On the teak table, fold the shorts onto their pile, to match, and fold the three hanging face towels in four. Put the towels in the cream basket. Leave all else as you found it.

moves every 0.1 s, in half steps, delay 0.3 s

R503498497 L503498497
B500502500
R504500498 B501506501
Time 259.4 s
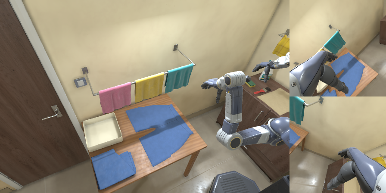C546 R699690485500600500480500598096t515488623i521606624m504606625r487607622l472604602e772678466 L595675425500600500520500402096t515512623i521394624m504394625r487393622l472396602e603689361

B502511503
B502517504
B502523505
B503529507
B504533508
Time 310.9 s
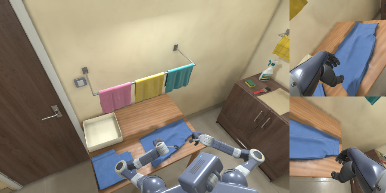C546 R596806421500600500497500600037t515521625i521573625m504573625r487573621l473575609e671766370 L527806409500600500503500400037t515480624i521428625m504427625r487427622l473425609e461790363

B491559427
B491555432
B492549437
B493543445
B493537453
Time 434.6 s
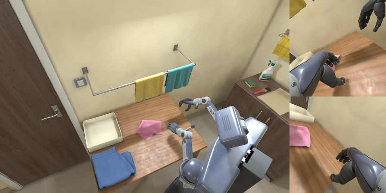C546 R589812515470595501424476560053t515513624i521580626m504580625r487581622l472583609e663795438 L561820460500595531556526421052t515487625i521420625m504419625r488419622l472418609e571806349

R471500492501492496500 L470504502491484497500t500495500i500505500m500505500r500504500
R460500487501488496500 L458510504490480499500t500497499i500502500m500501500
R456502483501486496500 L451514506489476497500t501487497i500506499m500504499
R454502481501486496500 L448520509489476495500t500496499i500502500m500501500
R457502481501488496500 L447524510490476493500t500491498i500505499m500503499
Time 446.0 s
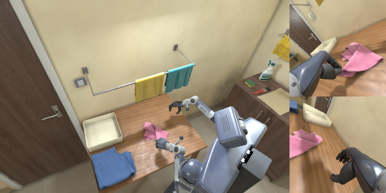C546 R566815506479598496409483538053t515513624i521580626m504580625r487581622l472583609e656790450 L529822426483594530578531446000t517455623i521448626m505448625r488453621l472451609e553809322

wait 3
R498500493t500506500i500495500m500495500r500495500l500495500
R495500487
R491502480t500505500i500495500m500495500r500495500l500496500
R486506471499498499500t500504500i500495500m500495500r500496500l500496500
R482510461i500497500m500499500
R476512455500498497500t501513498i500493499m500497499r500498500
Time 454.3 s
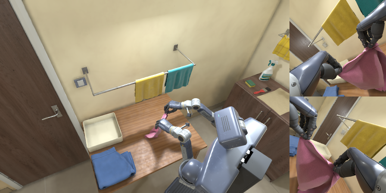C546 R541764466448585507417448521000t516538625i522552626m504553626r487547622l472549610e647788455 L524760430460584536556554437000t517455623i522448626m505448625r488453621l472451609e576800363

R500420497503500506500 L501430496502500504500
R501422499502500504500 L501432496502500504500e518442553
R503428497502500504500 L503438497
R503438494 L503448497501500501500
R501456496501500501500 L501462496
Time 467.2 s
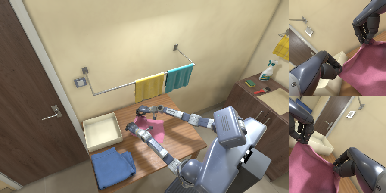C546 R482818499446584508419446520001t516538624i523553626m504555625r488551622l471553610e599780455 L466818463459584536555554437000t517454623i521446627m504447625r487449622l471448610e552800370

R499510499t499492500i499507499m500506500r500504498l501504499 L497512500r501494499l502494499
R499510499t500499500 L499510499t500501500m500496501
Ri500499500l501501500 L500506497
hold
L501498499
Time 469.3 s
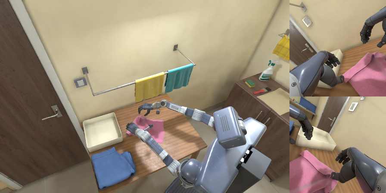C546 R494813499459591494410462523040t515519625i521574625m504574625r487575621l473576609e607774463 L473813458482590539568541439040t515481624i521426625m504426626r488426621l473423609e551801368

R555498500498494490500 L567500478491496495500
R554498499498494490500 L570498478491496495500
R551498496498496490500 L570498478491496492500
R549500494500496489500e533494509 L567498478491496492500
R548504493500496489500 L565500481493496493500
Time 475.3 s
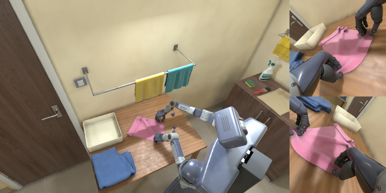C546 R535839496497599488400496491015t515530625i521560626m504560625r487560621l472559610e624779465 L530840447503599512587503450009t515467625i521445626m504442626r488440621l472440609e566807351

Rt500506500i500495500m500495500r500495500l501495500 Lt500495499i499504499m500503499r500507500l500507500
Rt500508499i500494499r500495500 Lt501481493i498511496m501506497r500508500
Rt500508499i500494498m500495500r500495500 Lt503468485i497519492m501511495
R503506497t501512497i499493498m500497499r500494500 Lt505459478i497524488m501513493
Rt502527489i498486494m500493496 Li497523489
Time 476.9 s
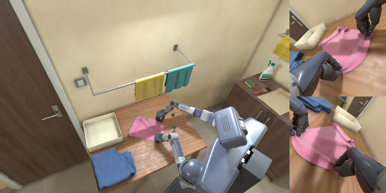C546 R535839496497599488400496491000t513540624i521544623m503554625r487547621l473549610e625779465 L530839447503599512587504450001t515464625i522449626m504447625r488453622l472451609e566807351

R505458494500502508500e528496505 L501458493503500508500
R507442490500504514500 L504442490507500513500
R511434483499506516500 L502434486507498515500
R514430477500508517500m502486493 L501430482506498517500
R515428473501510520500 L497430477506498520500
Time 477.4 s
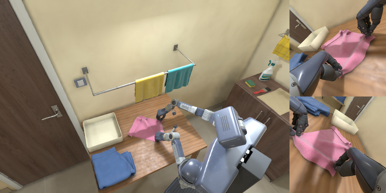C546 R535833496492599487401491492000t513542624i521544624m503555626r487547621l473549610e629779465 L530833446498599514586509450001t515464625i522448626m504447625r488453622l472451609e566807350

R518430470501512520500e555518477 L494430472506498520500
R517430467502514518500e550516476 L493430469506496520500
R515430467503512517500e540514478 L494428472506498517500
R513430471503510517500m499485493e532512481 L494430475506500514500
R512430473503508514500 L491430475506502514500
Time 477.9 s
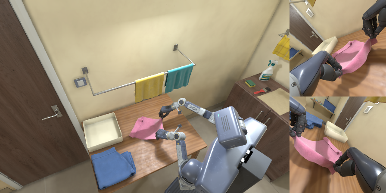C546 R539814490474596490403474501000t513542624i521545624m506555627r487547621l473549610e643783461 L529814441481596521584527453001t515464625i522448626m504447625r488453622l472451609e566808347

R509430473503508514500 L491428478505504513500
R506428473503510514500 L489428476505506513500
R506426473503510511500 L491428478505508513500
R505426472503508511500t508534481e509490505 L491428478502510513500
R504426473503506511500 L492428479502512513500
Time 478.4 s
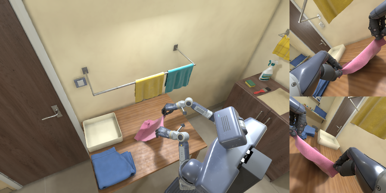C546 R542795483459591497409460509000t511544623i521545624m501556627r487547621l473549610e652787456 L526794435469591526579540454001t515463625i522448626m504447626r488453622l472451609e566808347

R502428477505506510500 L492428482503510511500e515490528
R502428480503506508500m504483491 L494428483503508508500
R504426482503504508500t508529483 L497426486503506508500
R505426483504504507500 L497426486503504508500
R504424484503504506500e495464531 L498426487503504506500
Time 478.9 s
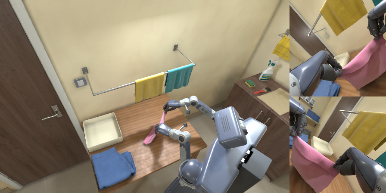C546 R542775477450587503414451514000t512549621i521544623m502557628r487547621l473549610e654785456 L524774430462587532570550448001t516463625i522448626m504447626r488453622l472451609e568806353

R502424486503502506500m495485492e495460534 L498426487503502506500
R502424486503502506500e491458533 L500426489503502506500
R504426487503502506500e491458530 L500424489503502506500
R503426489502502504500m503484492e488456530 L501424490503502506500
R501428490502502504500t506497502i500507502m504493497r500504500l500504500e487454529 L500430492502502504500
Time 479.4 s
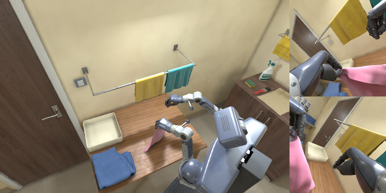C546 R543754473445583507418445515000t510552620i520541622m504556628r487547621l473549610e653777464 L523754428458583535565555447001t516463625i522448626m504447626r488453622l472451609e573799368

R501438490e491458524 L501440493
R501450493500500503500t507513494i500497498m503489494e492464517 L500452494501500501500
R501466496t508518491i499494497m502487494 L501466496
R500478497t506512494i500497499m501489495 L501478496501500501500
Rt504504498i502502501m500491496
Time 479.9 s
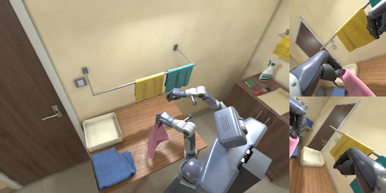C546 R544736471443581509420442516000t510551621i520543622m503556628r487550621l473552610e650764471 L523736426456582537562558447001t516463625i522447626m504447626r488453622l472451609e577785384

Rt504495502i503506503m500493497 L498496496
Rt503495502i502506503m501494498
Rm501495498
Rt502496501i502505502
Rt502494502i502505502
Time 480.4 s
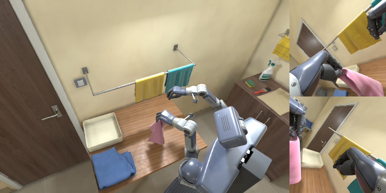C546 R544732472442581509420442516000t511550621i522544623m503555628r487551621l473553610e649761473 L523732426455581538561559447001t516463625i522447626m504447626r488453622l472451609e578780388

hold
Rt501496501
L500500494
Rt501497501
Rt501498501i501502501 L500500497
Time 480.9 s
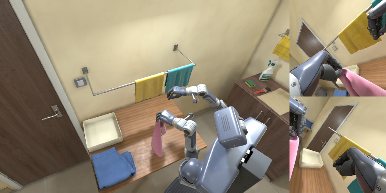C546 R544732472442581509421441516000t511548622i523547625m503554627r487551621l473553610e649761473 L523732426455581538561559447001t516463625i522447626m504447626r488453622l472451609e578780388

Ri501501500
hold
hold
hold
hold
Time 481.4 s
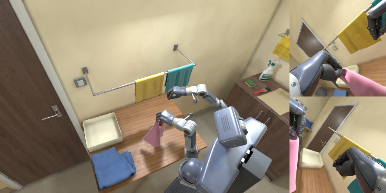C546 R544732472442581509420441516000t512548621i524547624m503554627r487551621l473553610e649761473 L523732426455581538561559447001t516463625i522447626m504447626r488453622l472451609e578780388

Ri500501501
hold
Rt501498500
hold
hold
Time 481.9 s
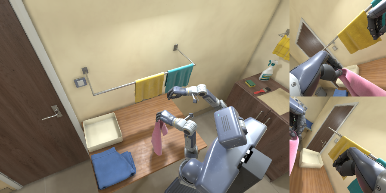C546 R544732472442581509420441516000t512548621i524548625m503554627r487551621l473553610e649761473 L523732426455581538561559447001t516463625i522447626m504447626r488453622l472451609e578780388

hold
Rt501499501
hold
hold
Ri500501500
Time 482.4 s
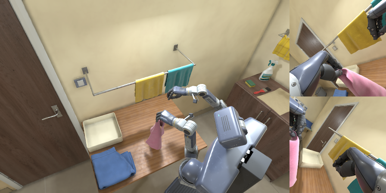C546 R544732472442581509420441516000t512547621i524547625m503553627r487551621l473553610e649761473 L523732426455581538561559447001t516463625i522447626m504447626r488453622l472451609e578780388

hold
hold
hold
hold
hold
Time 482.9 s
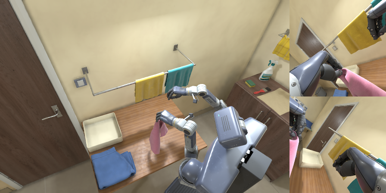C546 R544732472442581509420441516000t512548621i523548624m503553627r487551621l473553610e649761473 L523732426455581538561559447001t516463625i522447626m504447626r488453622l472451609e578780388

hold
hold
hold
hold
hold
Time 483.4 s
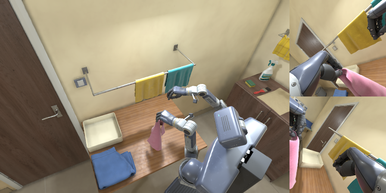C546 R544732472442581509420441516000t512548621i523548625m503553627r487551621l473553610e649761473 L523732426455581538561559447001t516463625i522447626m504447626r488453622l472451609e578780388

Rm500498499
hold
hold
hold
hold
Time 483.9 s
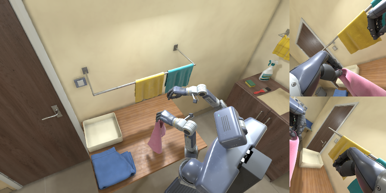C546 R544732472442581509421441516000t512548621i523548625m503553627r487551621l473553610e649761473 L523732426455581538561559447001t516463625i522447626m504447626r488453622l472451609e578780388

hold
hold
hold
hold
hold
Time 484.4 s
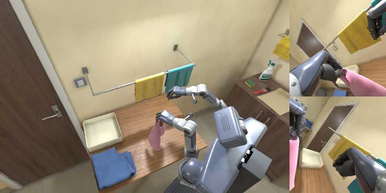C546 R544732472442581509420441516000t512548621i523548625m503553627r487551621l473553610e649761473 L523732426455581538561559447001t516463625i522447626m504447626r488453622l472451609e578780388

hold
hold
hold
hold
hold
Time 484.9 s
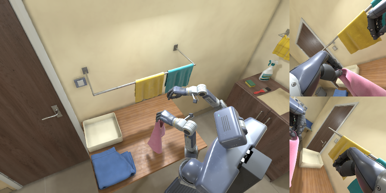C546 R544732472442581509420441516000t512548621i523548625m503553627r487551621l473553610e649761473 L523732426455581538561559447001t516463625i522447626m504447626r488453622l472451609e578780388

hold
hold
hold
hold
hold
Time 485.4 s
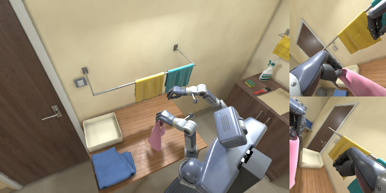C546 R544732472442581509420441516000t512548621i523548625m503553627r487551621l473553610e649761473 L523732426455581538561559447001t516463625i522447626m504447626r488453622l472451609e578780388

Rm501497498
hold
hold
Rm500497499
hold
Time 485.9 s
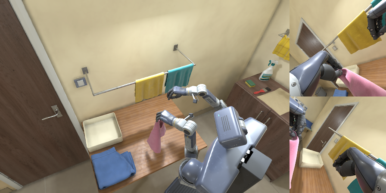C546 R544732472442581509420441516000t512548621i523548625m503553627r487551621l473553610e649761473 L523732426455581538561559447001t516463625i522447626m504447626r488453622l472451609e578780388

hold
hold
hold
hold
hold
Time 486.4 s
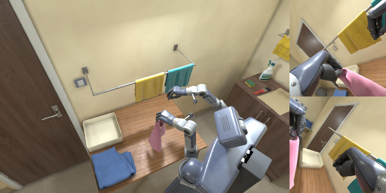C546 R544732472442581509421441516000t512548621i523548625m503553627r487551621l473553610e649761473 L523732426455581538561559447001t516463625i522447626m504447626r488453622l472451609e578780388

hold
hold
hold
hold
hold
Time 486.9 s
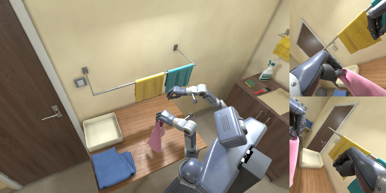C546 R544732472442581509420441516000t512548621i523548625m503553627r487551621l473553610e649761473 L523732426455581538561559447001t516463625i522447626m504447626r488453622l472451609e578780388

hold
hold
hold
hold
hold
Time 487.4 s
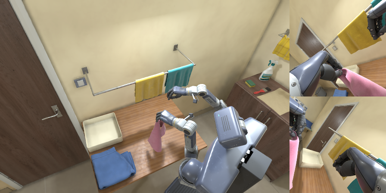C546 R544732472442581509421441516000t512548621i523548625m503553627r487551621l473553610e649761473 L523732426455581538561559447001t516463625i522447626m504447626r488453622l472451609e578780388

hold
hold
hold
hold
hold
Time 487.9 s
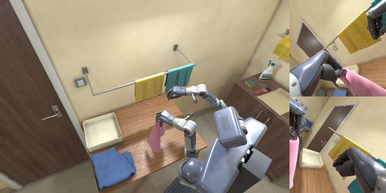C546 R544732472442581509420441516000t512548621i523548625m503553627r487551621l473553610e649761473 L523732426455581538561559447001t516463625i522447626m504447626r488453622l472451609e578780388

hold
hold
hold
hold
hold
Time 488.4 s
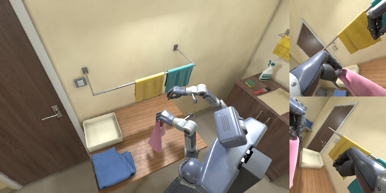C546 R544732472442581509420441516000t512548621i523548625m503553627r487551621l473553610e649761473 L523732426455581538561559447001t516463625i522447626m504447626r488453622l472451609e578780388

hold
hold
hold
hold
hold
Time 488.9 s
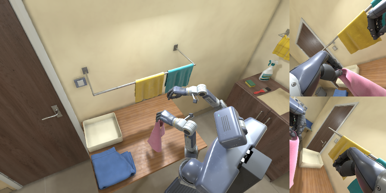C546 R544732472442581509420441516000t512548621i523548625m503553627r487551621l473553610e649761473 L523732426455581538561559447001t516463625i522447626m504447626r488453622l472451609e578780388

hold
Rt502498500
hold
hold
hold
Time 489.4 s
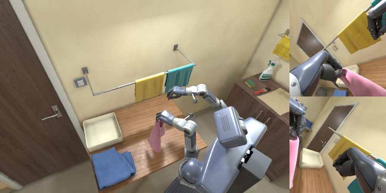C546 R544732472442581509420441516000t512548621i523548625m503553627r487551621l473553610e649761473 L523732426455581538561559447001t516463625i522447626m504447626r488453622l472451609e578780388

Rt501499501
hold
hold
Rm501497498
hold
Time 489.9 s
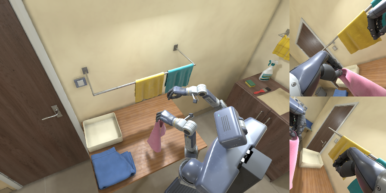C546 R544732472442581509420441516000t512547621i523548624m503553627r487551621l473553610e649761473 L523732426455581538561559447001t516463625i522447626m504447626r488453622l472451609e578780388

hold
hold
hold
hold
hold
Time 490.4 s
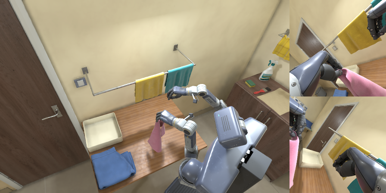C546 R544732472442581509420441516000t512547621i523548624m503553627r487551621l473553610e649761473 L523732426455581538561559447001t516463625i522447626m504447626r488453622l472451609e578780388

hold
hold
Rm500498499
hold
hold
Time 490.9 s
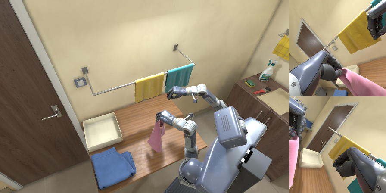C546 R544732472442581509420441516000t512547621i523548624m504553627r487551621l473553610e649761473 L523732426455581538561559447001t516463625i522447626m504447626r488453622l472451609e578780388

hold
hold
hold
hold
hold
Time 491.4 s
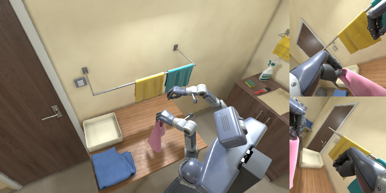C546 R544732472442581509420441516000t512547621i523548624m503553627r487551621l473553610e649761473 L523732426455581538561559447001t516463625i522447626m504447626r488453622l472451609e578780388

hold
hold
hold
Rt501498500
hold
hold
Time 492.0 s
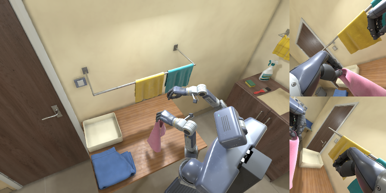C546 R544732472442581509420441516000t512547621i523548624m503553627r487551621l473553610e649761473 L523732426455581538561559447001t516463625i522447626m504447626r488453622l472451609e578780388

hold
hold
hold
hold
Rm500497499
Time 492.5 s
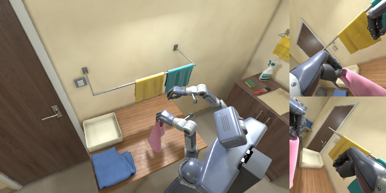C546 R544732472442581509421441516000t512546620i523548624m503553627r487551621l473553610e649761473 L523732426455581538561559447001t516463625i522447626m504447626r488453622l472451609e578780388

hold
hold
hold
hold
hold
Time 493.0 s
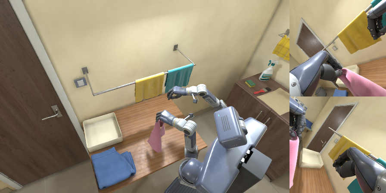C546 R544732472442581509420441516000t512546620i523548624m503552627r487551621l473553610e649761473 L523732426455581538561559447001t516463625i522447626m504447626r488453622l472451609e578780388

hold
hold
R500500497500498500500t501498501i501501501m501498499r500501500l500501500
R501504499499494501500t501489503i501509503m500508501r500509502l498508501 L500498497499500501500
R501508501496488504500t501474503i501524503m499524502r500522502l498518502 L499498499496498502500
R501514501495484506500t501467502i500527502m500526500r500525500l500527500 L497498500496496502500
